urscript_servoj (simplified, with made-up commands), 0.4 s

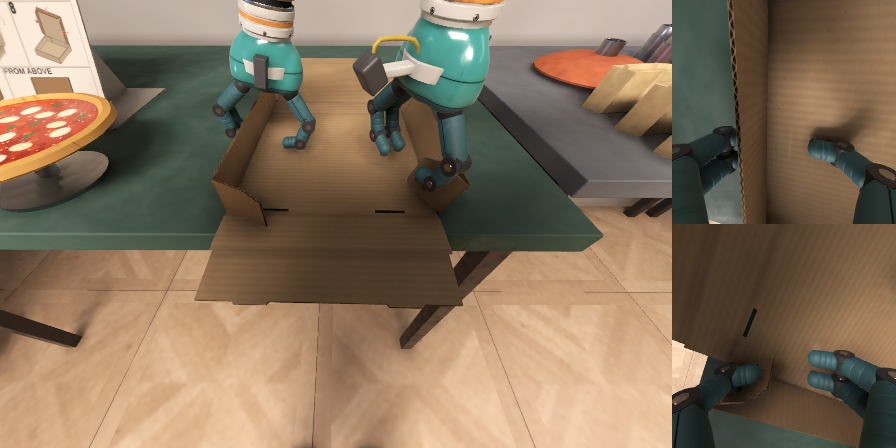R joints 70 43 -63 106 67 -89 47, 434 -88 36, 8 3 -100, 89 46 8, 45, tips 0 -31 129, 12 31 131, -12 30 131. L joints 83 31 -76 71 -107 89 -33, 531 112 9, 1 21 -98, -2 -98 -21, 45, tips 0 32 129, 12 -31 131, -12 -31 131. Torso joints 470. Base. Head 0 50. Camera 183 0 216, 64 0 -76, 0 -100 0
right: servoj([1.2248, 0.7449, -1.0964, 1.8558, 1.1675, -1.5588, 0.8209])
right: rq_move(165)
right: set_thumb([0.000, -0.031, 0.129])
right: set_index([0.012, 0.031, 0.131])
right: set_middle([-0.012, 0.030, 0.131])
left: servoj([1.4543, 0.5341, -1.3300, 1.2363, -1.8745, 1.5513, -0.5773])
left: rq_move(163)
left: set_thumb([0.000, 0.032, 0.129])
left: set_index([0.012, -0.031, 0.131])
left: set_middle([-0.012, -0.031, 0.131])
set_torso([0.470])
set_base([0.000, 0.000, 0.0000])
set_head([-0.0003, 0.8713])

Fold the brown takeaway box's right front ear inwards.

right: servoj([1.2666, 0.7537, -1.1034, 1.9323, 1.2063, -1.5816, 0.7999])
right: set_middle([-0.012, 0.031, 0.131])
left: servoj([1.4555, 0.5099, -1.3460, 1.2076, -1.8837, 1.5560, -0.5760])
left: rq_move(193)
left: set_thumb([0.000, 0.031, 0.132])
left: set_index([0.012, -0.022, 0.128])
left: set_middle([-0.012, -0.022, 0.127])
set_torso([0.469])
